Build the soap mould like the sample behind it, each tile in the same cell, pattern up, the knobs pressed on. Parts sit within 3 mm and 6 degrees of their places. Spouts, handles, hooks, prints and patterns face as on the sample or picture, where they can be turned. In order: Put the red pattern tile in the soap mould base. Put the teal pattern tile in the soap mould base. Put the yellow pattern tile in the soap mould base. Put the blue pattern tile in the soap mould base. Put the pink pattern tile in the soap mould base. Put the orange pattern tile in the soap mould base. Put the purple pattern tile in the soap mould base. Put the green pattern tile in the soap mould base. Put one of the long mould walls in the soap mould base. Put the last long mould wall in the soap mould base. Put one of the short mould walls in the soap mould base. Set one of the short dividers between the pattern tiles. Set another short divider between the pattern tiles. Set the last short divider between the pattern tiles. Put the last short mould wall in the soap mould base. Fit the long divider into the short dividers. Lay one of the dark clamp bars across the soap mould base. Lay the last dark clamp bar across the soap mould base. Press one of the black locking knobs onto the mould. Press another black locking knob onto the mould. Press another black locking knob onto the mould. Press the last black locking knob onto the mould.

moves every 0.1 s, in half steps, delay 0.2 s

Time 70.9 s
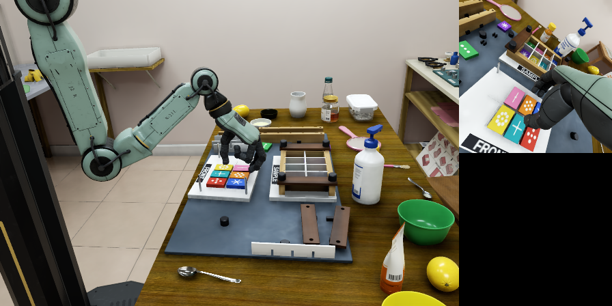C525 R498625496481598506596520480059t519517649i531595650m509595650r487549580e408608476

hold
Re506508502
hold
hold
hold
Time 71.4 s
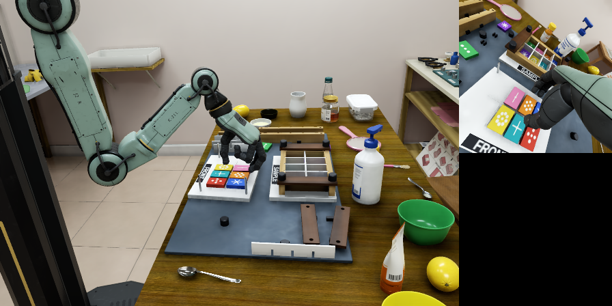C525 R498625496481598506596520480059t519517649i531595650m509595650r487549580e410611477

hold
R505478504t500498500i500502500m499502500
R518458511498500499500
R547466532499498496500
R573486551498498493500
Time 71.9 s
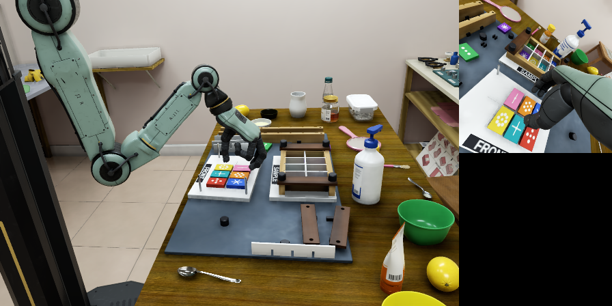C525 R500620497481598505596519479061t519516649i531596650m508596650r487549580e414610478

R585496561498498493500
R586496563500498494500
R589494562500498492500
R589494562498498491500
R587496561498498491500
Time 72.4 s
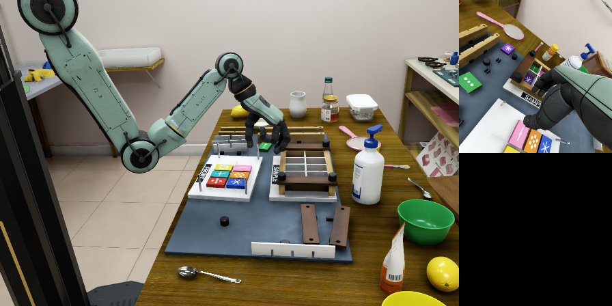C525 R522618512487599504597514481062t519516649i531597650m508597650r487549580e433605487

R587496561498498491500
R587496561498496491500
R587496561501496490500
R587496561501498490500
R587496561499498489500
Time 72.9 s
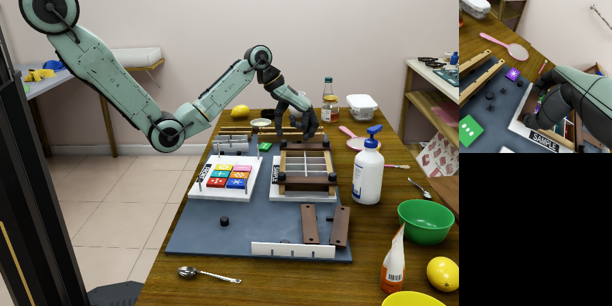C525 R546616529493600501598508484062t519515649i531597650m508597650r487549580e450595497

R585500561499498489500
R578508555500498492500
R556526538
R530544521502500494500
R511550507
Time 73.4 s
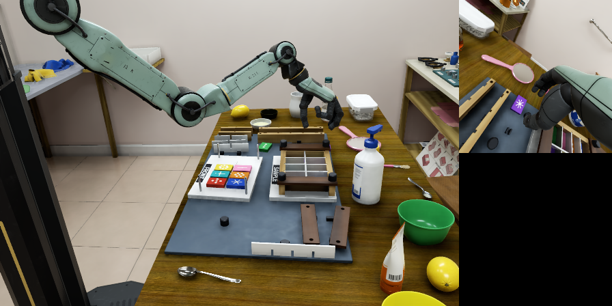C525 R567618544498600500599502485062t519515649i531597650m508597650r487549580e463581506

R502546501
R501542498
R501538498
R500522500
hold
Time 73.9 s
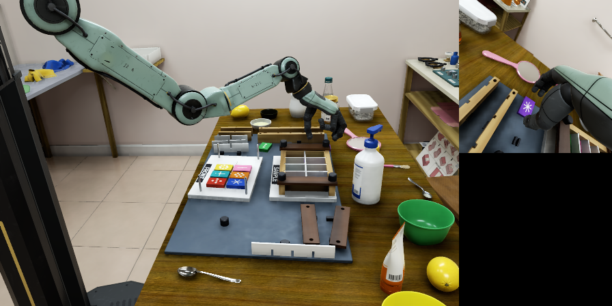C525 R569630545500600500599500485062t519515649i531597650m508597650r487549580e462582506

hold
hold
R501512498
R501524498
R501528498
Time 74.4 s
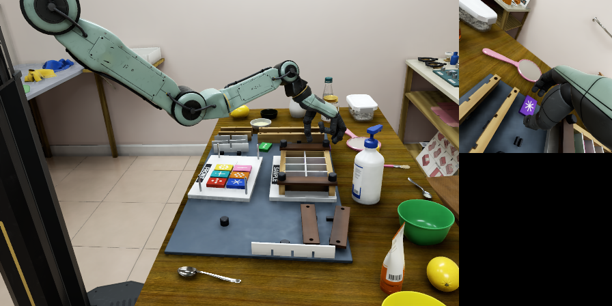C525 R569632545500600501599500485062t519515649i531597650m508597650r487549580e462583506

R500522500
R500512500
hold
hold
R500500500t500502500i500498500m500498500
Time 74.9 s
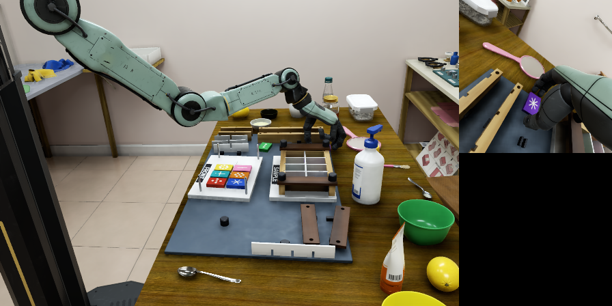C525 R569637545500600501599500485062t519515649i531597650m508597650r487549580e462583506

R500502500t500505500i500495500m500495500
Rm500495500
Rt500505500i500495500m500494500
Rt500504500i500495500m500494500
Rt500504500i500495500m500494500
Rt500501500i499499500m500499500
R500498500t500506499i499499500m500498499r500500499
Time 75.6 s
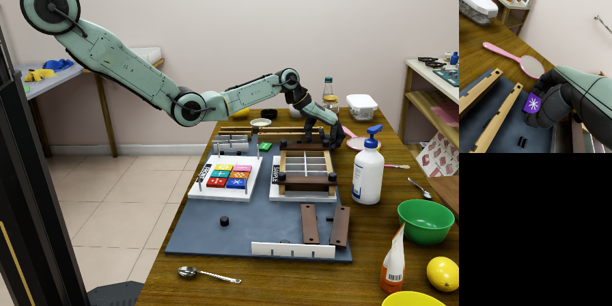C525 R569637545500600501599500485051t519520649i531590650m508590650r487549580e462583506

R500482500t501509498i499498499m500497498r500500496
R500466500
R500456500t500509499i500495499m500495499r500500496
R500454500r500500497
R500454500r500500497
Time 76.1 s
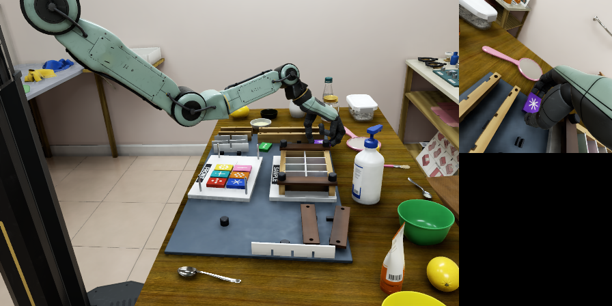C525 R569631545500600501599500485050t520521648i531590650m508590650r487549576e462583506

R496456499r500500497
R483452495r500501497
R465452490
R439466481r500501497
R416484475498502501500
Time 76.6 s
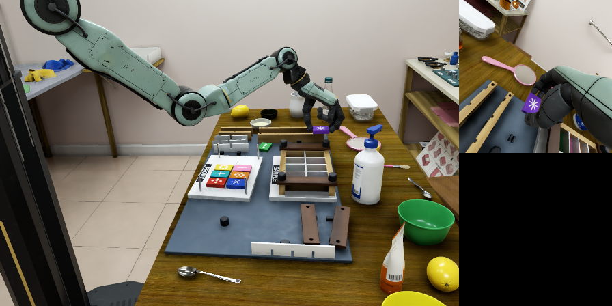C525 R565618544501600501599500485050t519521649i531590650m508590650r487549571e461584506

R402494471498504501500
R398496470r500501498
R396496469499502502500
R397496468
R397496468499504504500
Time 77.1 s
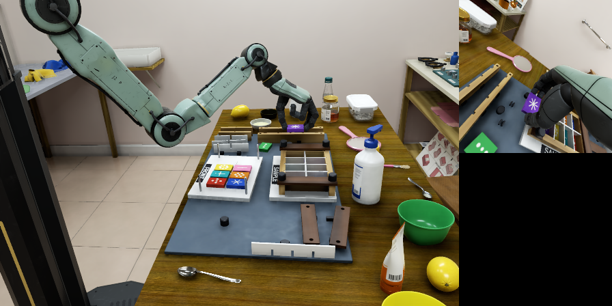C525 R540614536501600500599499483050t519521649i531590650m508590650r487551568e442598499

R398496470
R398498470499502502500
R399498468499502502500
R396496469499504504500
R398496470
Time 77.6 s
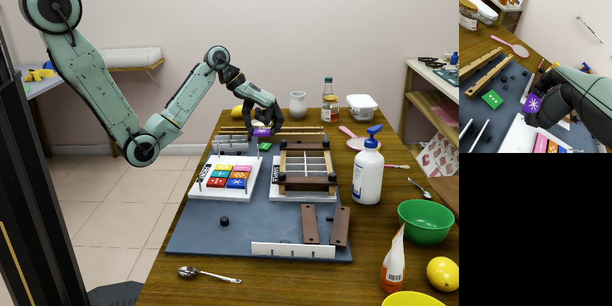C525 R509613527501600501598499480050t519521649i531590650m508590650r487551567e423607490

R406504472499502502500
R416516475499502502500
R443530482
R472542490
R490546497
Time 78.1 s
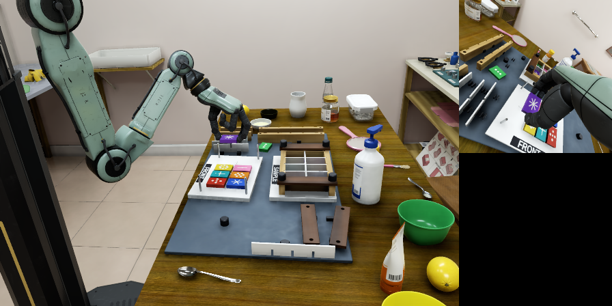C525 R489615521501600501598499479050t519521649i531590650m508590650r487551567e405611480

R498544501
R500540500
R500538500
R500534500
R500530500
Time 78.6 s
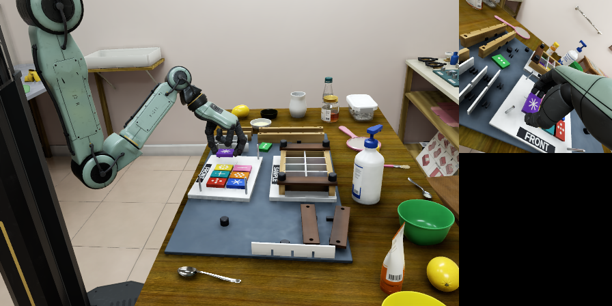C525 R487627520500600500598500479050t519521649i531590650m508590650r487551567e399612475

R498520499
hold
R500500500
hold
hold
R500500500501500496500t501507499i500497500m500496499r500501501
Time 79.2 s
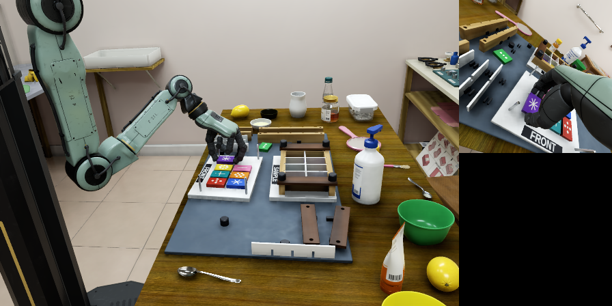C525 R487632520500600500598500479050t519521649i531590650m508590650r487551567e397612473

R502500501500500494500t501506499r500500501
Ri500498500m500497499r500500502
R500502500501500498500r500499502
R501504498t500505500r500499502
R501506498r500499502
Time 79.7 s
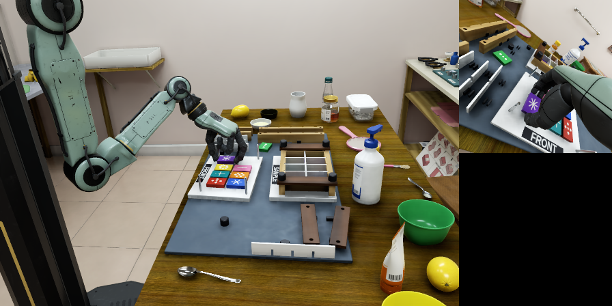C525 R488632521503600500598497479050t520520648i531590650m508590650r487551569e396612472

R500506500r500500502
R500504500
R500502500r500500501
hold
hold
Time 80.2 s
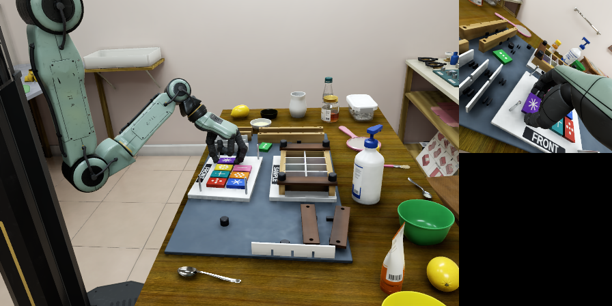C525 R488633520503600501598497479050t520520649i531590650m508589650r487550572e395612471

Rt500504500i500499500m500498500
R500498500t500502500m500499500
Rt500499500i500501500m500501500
R500500500
Rt500499500i500501500m500501500
Rt500499500i500501500m500501500
Rt500497500i500503500m500503500
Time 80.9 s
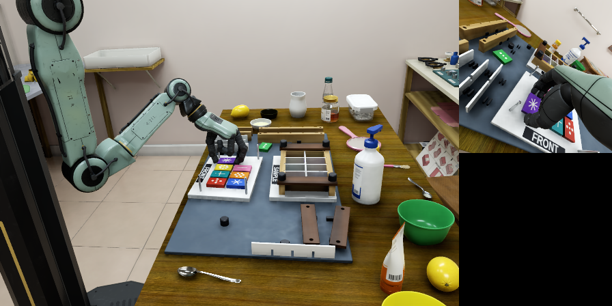C525 R488633520503600501598497479053t519519649i531591650m508591650r487550572e395612471

R500498500i500504500m500504500r500500502
R500486500t500499500r500499504
R500472500r500499506
R500470500r500499505
R500478500
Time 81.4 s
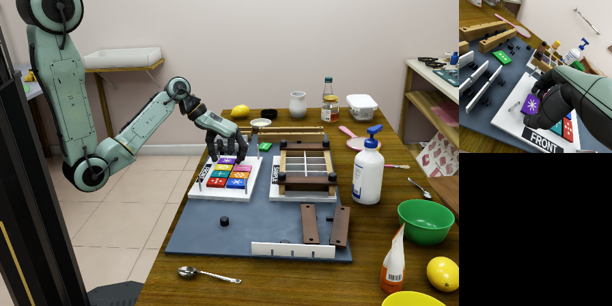C525 R488630520503600501598497479059t519517649i531595650m508595650r487549576e396612472

R500488500r500500502
R500496500
hold
hold
R500478500t500504500i500496500m500496500
R503458503t500505500i500495500m500495500
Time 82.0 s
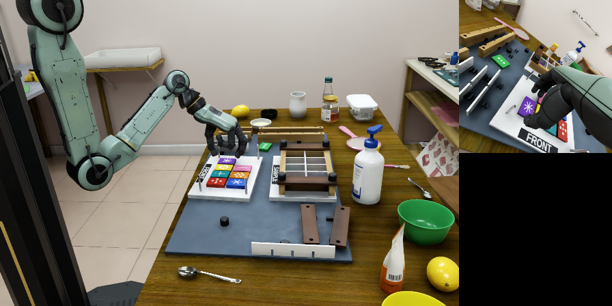C525 R488627520503600501598497479059t519517649i531595650m508595650r487549579e398612473

R518458517498502501500t500505500i500495500m500495500
R537468537497506503500t500501500i499499500m500499500
R555488557497510503500t500505499i499497500m500497499r500500499
R568508569495512503500t500501500i500499500m500499500r500499500
R571516573495512505500t500502500m500498500
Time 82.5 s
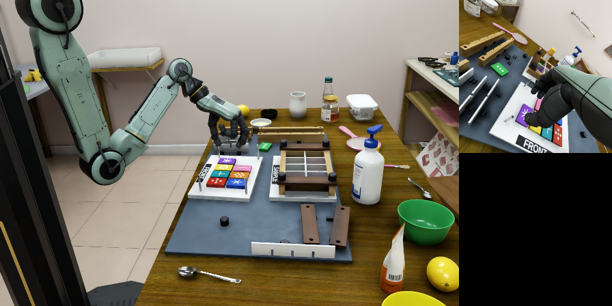C525 R493618526502600499597498476050t520521649i531590650m508590650r487549580e410610485

R571514573495512503500m500500501r500500501
R573514574495512503500
R572516572495512503500
R562524563496510501500
R548532551498508499500
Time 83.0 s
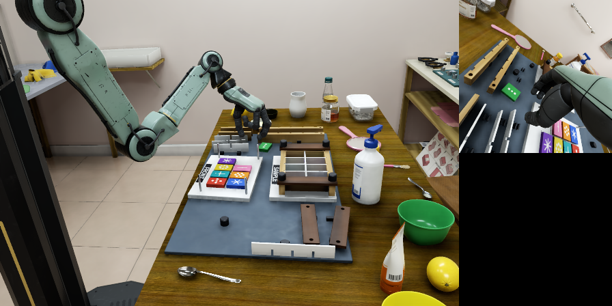C525 R513622546497600493593500464046t520524649i531589650m508589650r487548580e430601505

R526536528500504500500m500500499
R508534508
R501522498
R499508498
hold
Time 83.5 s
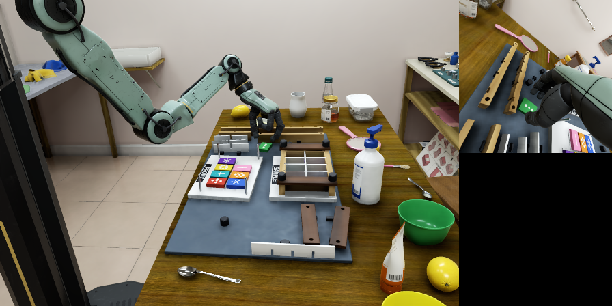C525 R521630554496600491592500460046t520524649i531589650m508589650r487549580e435598510

hold
R501512498
R501524498
R499528498
R499522498
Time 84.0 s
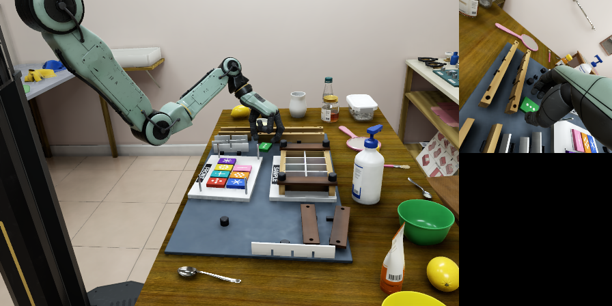C525 R521633554496600492592500460046t520524649i531589650m508589650r487549580e434598509

R499514498
hold
hold
R500500500500502500500t500502500i500498500m500499500
R500502500t500506500i500495500m500496500
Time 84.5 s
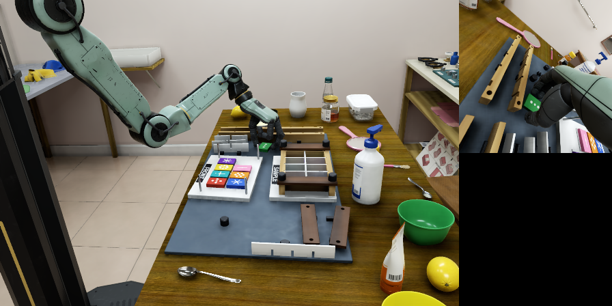C525 R521637554496600492592500460046t520524649i531589650m508589650r487549580e433599508

Ri500495500
Rt500505500i500494500m500496501
Rt500505500i500494500m500496501
Rt500505500i500494500m500495500
Rt500501499i499498499m500499499
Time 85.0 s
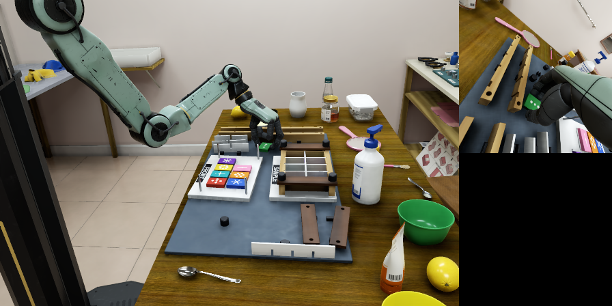C525 R521637554497600492591500459036t520530649i531585650m508584650r487549580e434599508

R500498500t500505499i499497499m500498499r500500499
R500476500t500509498i499495499m500496499r500500496
R500448500500498500500i500496499m500496499
R495430495500490500500i500495499r500500496
R491428487500480500500m500496498r500500497
R486450475500462500500r500500497
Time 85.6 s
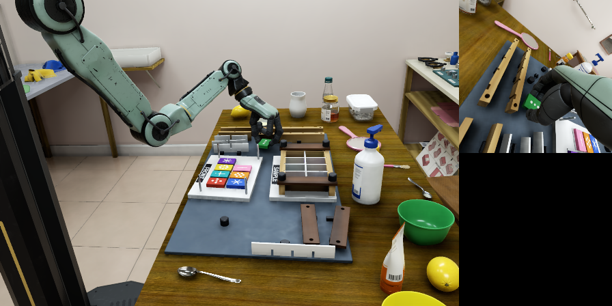C525 R521629554497600492592500461034t519530649i531583650m508583650r487549576e434598509

R478474465500446500500t501509498m500496499r500500497
R476486460500438500500r500501497
R476488460500438500500
R476490460500438500500r500501497
R476490460499438502500
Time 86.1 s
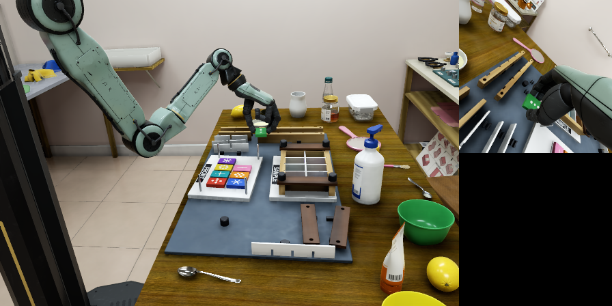C525 R516619545501600491600500504033t519530649i531583650m508583650r487549572e427605496

R476488460499438502500r500501497
R476488460500438500500
R476488460500438500500
R476488460499438502500r499501499
R478488461499438502500
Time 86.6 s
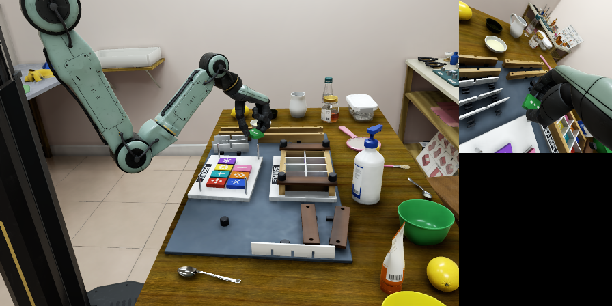C525 R509616535506600493580499560033t519530649i531583650m508583650r487551568e422608485

R478490461499438502500
R478494461499440502500
R481502464499446502500
R488524476499464502500
R492546490499484504500
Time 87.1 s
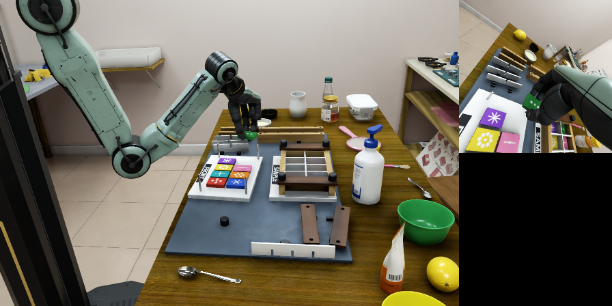C525 R503613524510599498534499594033t519530649i531583650m508583650r486551567e426608480

R497550497
R500542500
R500540500
R500538500
R500536500
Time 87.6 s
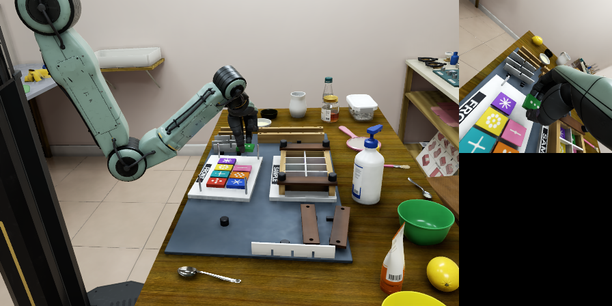C525 R502624522508600498522500597033t519530649i531583650m508583650r486551567e421609478

R500532500
R500518500
R500504500
Rt502509498
hold
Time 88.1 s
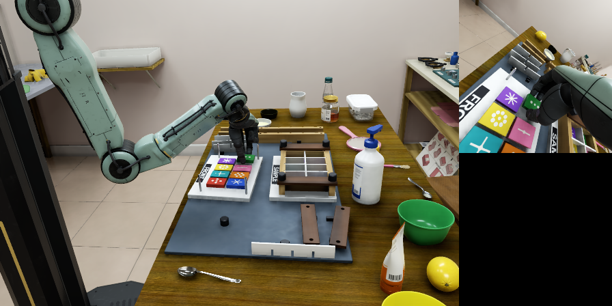C525 R502631522508600498523500597033t519530649i531583650m508583650r486551567e418610478

hold
R500500500499498498500t501507499i499496500r500500501
R500502500499498496500t501506499i499497500m500497499
R500504500499500496500r501499502
R498508499t501506499m500498499r501499502
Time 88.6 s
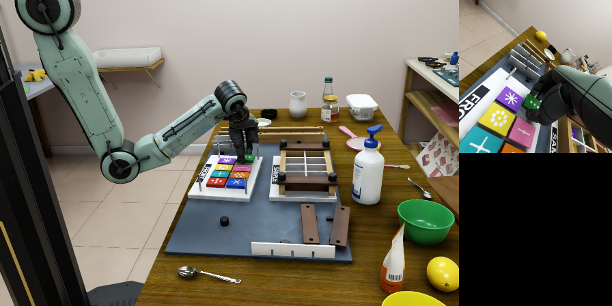C525 R502632522510600498522500598034t520530649i531583650m508583650r486551568e418610478

R500508500i500497499r500499503
R500506500t500505499
hold
Rr500500501
hold
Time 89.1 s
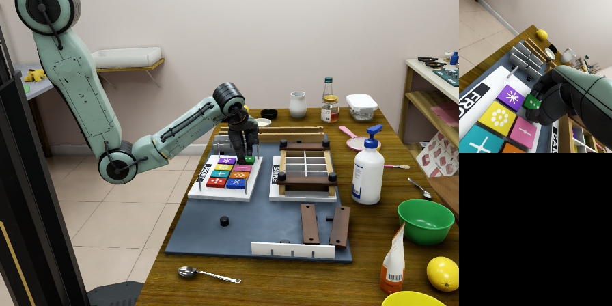C525 R502633522511599498522500598034t520530649i531583650m508583650r486550571e416610477

hold
R500500500t500503500i500499500m500499500
R500498500t501500500i500501500m500500501
Rt500499500m500501500
Ri500501500
Rt500499500i500501500m500501499
Rt500499500i500502500m500502500
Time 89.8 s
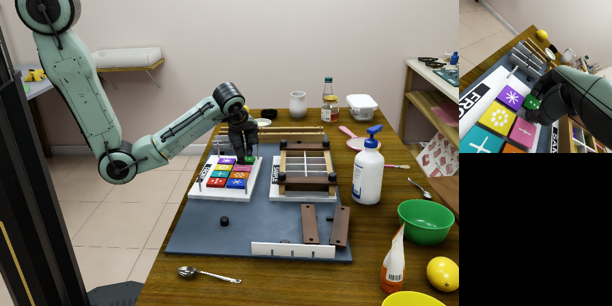C525 R502633522511599498522500598036t520528649i531585650m508584650r486550572e416610477

Rt500496500i500504500m500504500
Ri500502500m500503500r500499502
Rt499497500r500499505
Rr500499506
R499498502493500502500r500499505
R501496502484500504500
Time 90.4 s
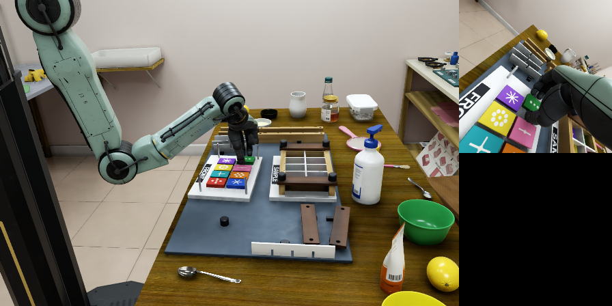C525 R502633522511599498522500598044t520525649i531588650m508587650r486549576e417610478

R501494504478500506500r500500502
R501494504474500505500
R501496502478500504500
R501498498484500504500
R501498490491500502500
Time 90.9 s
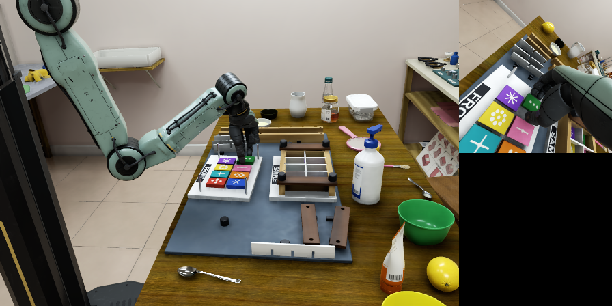C525 R502632522507597479522520596044t520525649i531588650m508587650r486549580e423608482

R500500484
R500500479
R501500482
R501502488
Rr501499500
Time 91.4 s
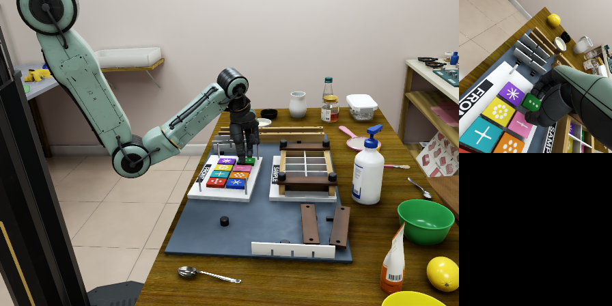C525 R502631518506597475521523595044t520525649i531588650m508587650r486549580e424608481

hold
hold
hold
R501488502
R501474504
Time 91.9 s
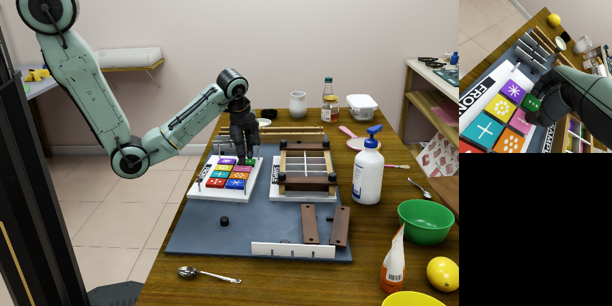C525 R502631517507597475521523595044t520525649i531587650m508587650r487548580e424608481

R501470504
R501476502
R500488500
R500496500
hold
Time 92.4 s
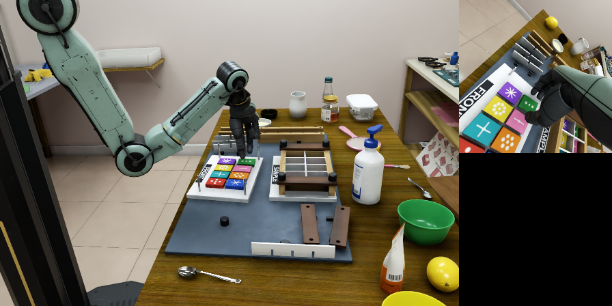C525 R502625518506597475521523595044t520525649i531587650m508587650r487548580e427607482

hold
R500474500
R501454502502504501500
R511458505510522494500
R519478507517542490500
R522490510522552487500
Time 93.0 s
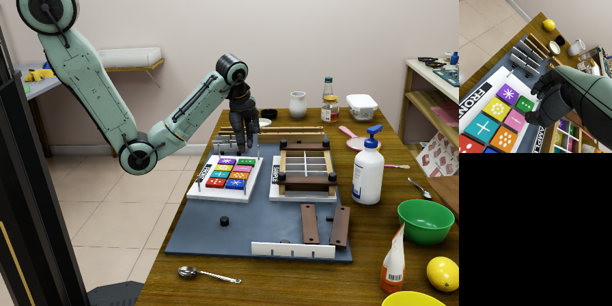C525 R502619519506597476525522594044t520525649i531587650m508587650r487548580e429606483

R524496511523556485500
R524498511523556485500
R523498513523556485500
R523498513523556485500
R524500511523556485500
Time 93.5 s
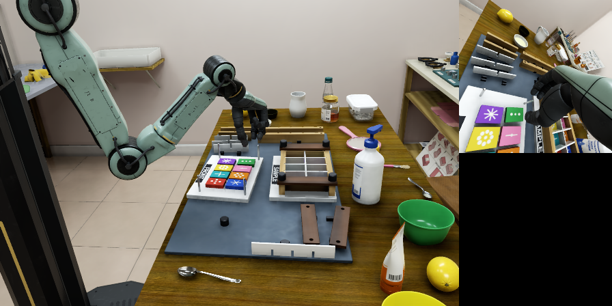C525 R509617522509599493569499572044t520525649i531587650m508587650r487548580e418610480

R522504512523556484500
R520512512521550485500
R512532508513532491500
R505550504505514495500
R502550501
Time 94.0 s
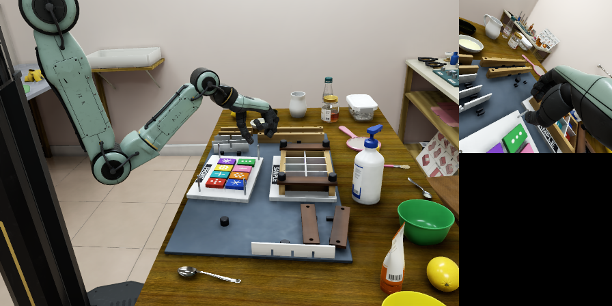C525 R516618526521598506593478528044t520525649i531587650m508587650r487548580e408611478

R498540499
R498522499
hold
hold
hold
